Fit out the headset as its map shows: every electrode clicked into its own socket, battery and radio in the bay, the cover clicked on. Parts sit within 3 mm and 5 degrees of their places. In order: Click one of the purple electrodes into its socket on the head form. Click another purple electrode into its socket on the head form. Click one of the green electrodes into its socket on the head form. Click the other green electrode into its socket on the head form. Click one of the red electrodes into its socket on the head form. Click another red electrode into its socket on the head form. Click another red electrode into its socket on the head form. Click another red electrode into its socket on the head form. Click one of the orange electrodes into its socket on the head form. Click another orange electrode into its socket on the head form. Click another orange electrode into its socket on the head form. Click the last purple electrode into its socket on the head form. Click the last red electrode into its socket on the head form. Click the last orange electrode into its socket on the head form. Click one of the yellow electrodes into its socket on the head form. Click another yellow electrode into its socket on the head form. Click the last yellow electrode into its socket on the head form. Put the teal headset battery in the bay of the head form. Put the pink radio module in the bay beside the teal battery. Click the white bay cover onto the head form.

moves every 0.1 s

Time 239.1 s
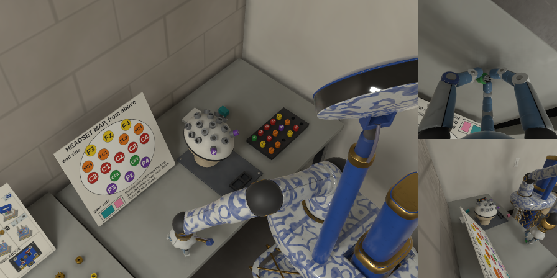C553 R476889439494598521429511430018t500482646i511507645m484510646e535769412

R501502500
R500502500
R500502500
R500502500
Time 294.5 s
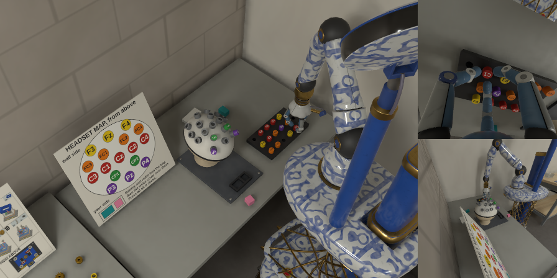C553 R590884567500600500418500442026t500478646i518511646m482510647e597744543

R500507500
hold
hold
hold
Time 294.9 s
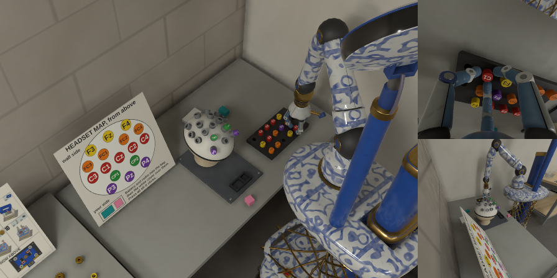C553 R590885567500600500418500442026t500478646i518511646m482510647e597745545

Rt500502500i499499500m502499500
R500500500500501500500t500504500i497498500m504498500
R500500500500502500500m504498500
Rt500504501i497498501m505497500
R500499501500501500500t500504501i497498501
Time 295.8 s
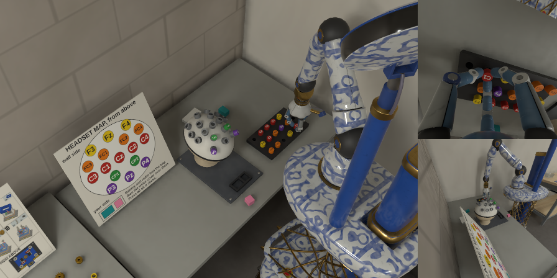C553 R590882567500600501416500445015t500484646i513508646m487507646e597742542

R493464495502501500500t500514493
R484460490503502499500t500515492i482490489m519489488
R475461484504503499500t500517491i480488487m522487486
R469464481505503499500t500519490i478486485m524486483
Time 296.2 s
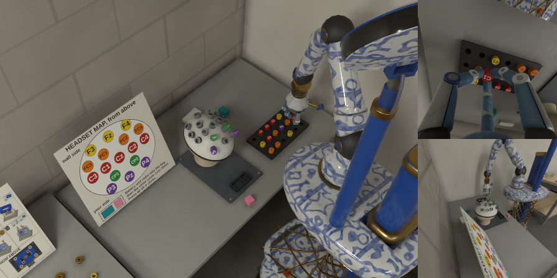C553 R584865563501600506415504448015t500484646i513508646m487507646e594729527

R466465479505503499500t500520489i477486484m525485482
R464467478505504499500
R464469478505504499500
R463470477505503499500
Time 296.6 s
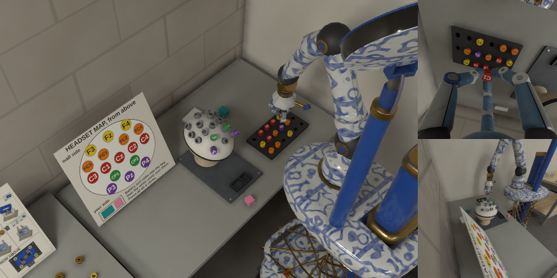C553 R568851554503599514412509453014t500484646i513508646m487507646e588720507

R462472477505503498500
R461473477505504498500
R460474476505504499500
R460476476505503499500
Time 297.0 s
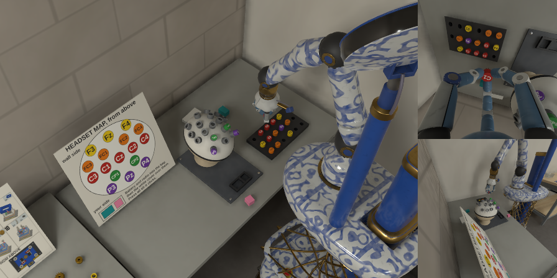C553 R553840545506598521410515458014t500484646i513508646m487507646e587717493

R459478476505503499500
R457480476505504499500
R457482476505504499500
R456484476506503499500
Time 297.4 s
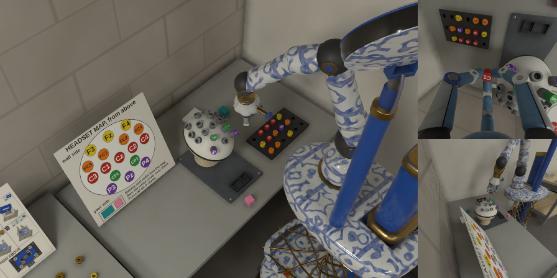C553 R533829534510595530408520466014t500484646i513508646m487507646e582717487

R455486477506503499500
R454489477506504499500
R453493477506504499500
R453497479505503499500
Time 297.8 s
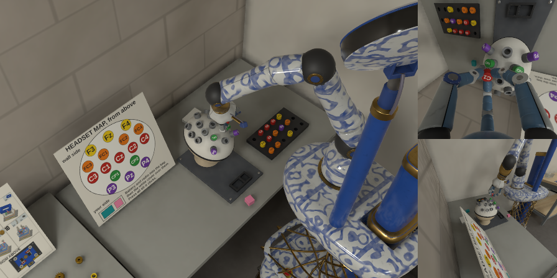C553 R512823524514592538407525473014t500484646i513508646m487507646e570723483

R455502481505503499500e464523486
R462507485505503500500
R471510490504502500500
R485510498503500500500
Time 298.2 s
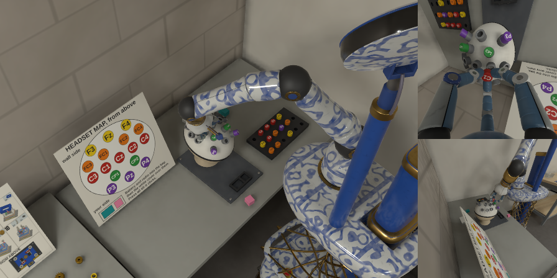C553 R496826517518589543406529480014t500484646i513508646m487507646e556733478

R496509503t500518490i480487486m521487485
R501505503500500501500t500516492i482488489m519488488
R501502501t500514492i484489490m517489489
hold
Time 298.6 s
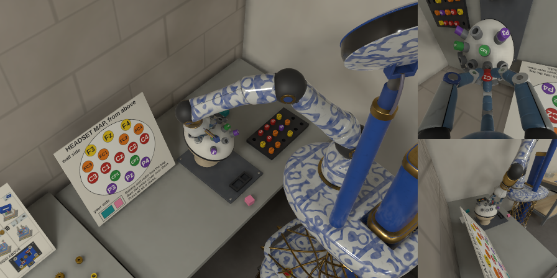C553 R495828518517588544406529480015t500484646i513507646m487507646e554734478

hold
hold
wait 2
R500500501
R500501502
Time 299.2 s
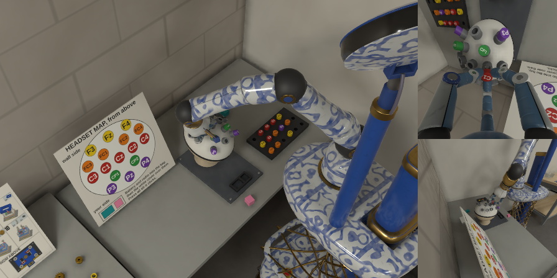C553 R495828518517588544406528480015t500484646i513507646m487507646e554734478

R500502503
R500504503
R501504502
R501504502
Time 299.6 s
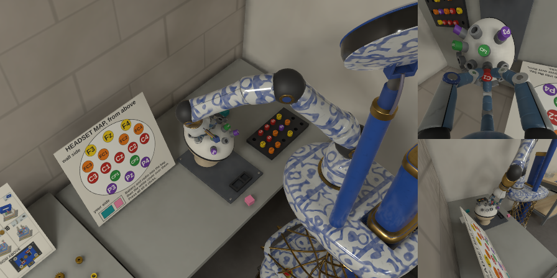C553 R495830519517588544406528480015t500484646i513507646m487507646e553735479

R501504502
R501505502
R501504503
R501504503
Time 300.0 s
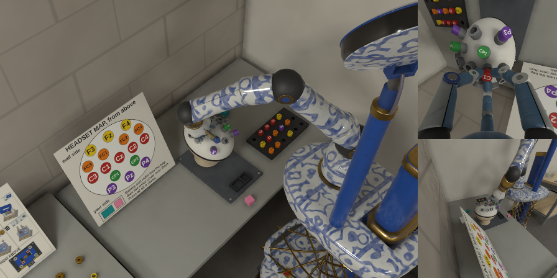C553 R495832520517588544406528480015t500484646i513507646m487507646e553736479

R501505502
R501505502
R502505503t500516492i483489489m517488489
R502507504t500518491i480488487m520487487
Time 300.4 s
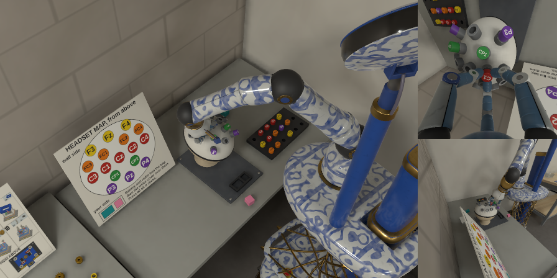C553 R495833521517588544406528480014t500484645i513507645m487507646e552736479

R502508505t500520489i478487485m522485484
R502510505i477486484m523485483
R500500501i476487484m525486483
hold
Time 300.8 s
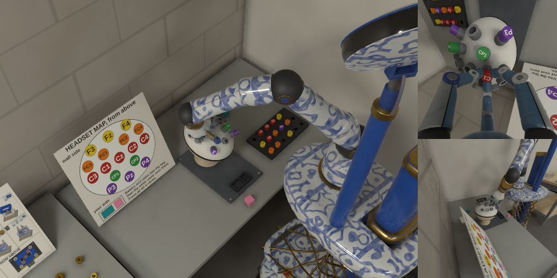C553 R495833521517588544406528480014t500484645i513507645m488507646e552736479

hold
hold
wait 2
R501499501
R501498500
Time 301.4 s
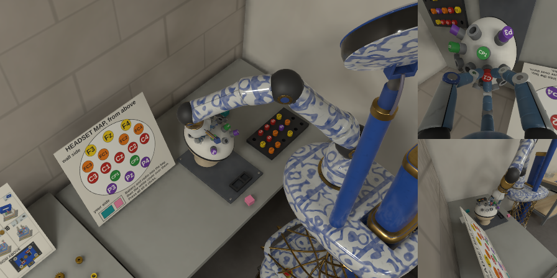C553 R495833521517588544406528480014t500484645i513508645m488507646e552736479

hold
R500498500t500519490i476486483
hold
hold
R500500500
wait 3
R500499500t500512495i484491491m516490491
R500498500501501500500t500502499i497498499m503498499
R500498500501502501500t500499500i501500500m499500500
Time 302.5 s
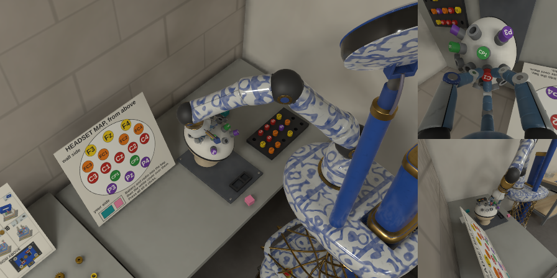C553 R495833521518588544406529481016t500483646i514508646m487508646e552736479

R500498499t500499499i501501499m499501499
R499493497t500499499i501501499m499501499
R499486494t500498499i501501499m498501499
R506481498498500501500t500498500
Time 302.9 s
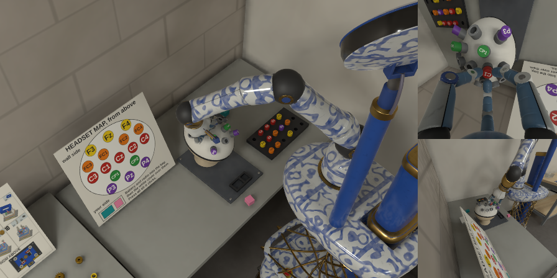C553 R495830520517588544406528482020t500481645i516509646m485509646e553735479

R515479505495500502500i502501501m496502501
R529484517493500502500t500499501i502501501
R540491526492500502500t500498501i502501501
R544499531492500503500
